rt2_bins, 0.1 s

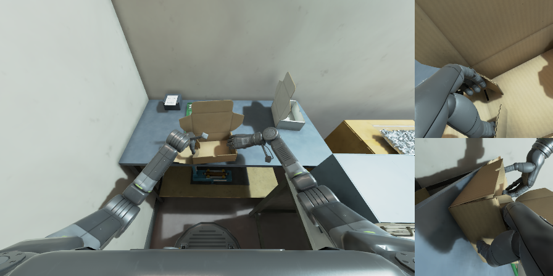R 537 -147 27, 47 26 -84, -22 96 17, 4, tips 15 42 121, 20 60 124, 4 60 124, -12 60 122, -29 62 109. L 511 72 58, 2 -20 -98, -99 -11 1, 63, tips 14 -8 125, 21 -87 126, 4 -86 125, -13 -87 122, -28 -89 109. Base. Head 0 50. Camera 67 0 664, 64 0 -77, 0 -100 0

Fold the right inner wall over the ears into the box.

0 128 128 128 128 128 128 255 128 128 128 128 128 128 128 128 128 128 128 128 128 128 128 128 124 128 126 128 128 55 128 130 128 129 126 128 128 127 128 128 126 128 128 125 127 128 128 128 128 128
